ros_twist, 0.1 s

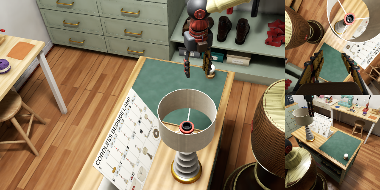R 461 74 473, 0 2 -100, 89 46 1, 60. Base. Camera 385 994 1383, 21 -63 -75, -97 -21 -9

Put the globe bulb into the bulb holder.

twist: {linear: {x: -0.017, y: -0.264, z: -0.100}, angular: {x: 0.01, y: 0.01, z: -0.08}}
gripper: {position: 0.060}
cmd_vel: {linear: {x: 0.000, y: 0.000}, angular: {z: 0.00}}
